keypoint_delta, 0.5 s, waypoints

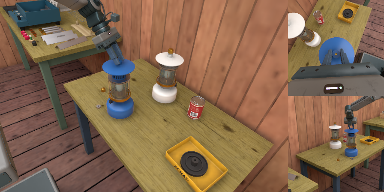R -82 379 692, 49 84 -23, -41 -1 -91, 26. Base. Camera 661, 3 63 78, 100 -5 0

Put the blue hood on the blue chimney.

R500521500498501495503501506
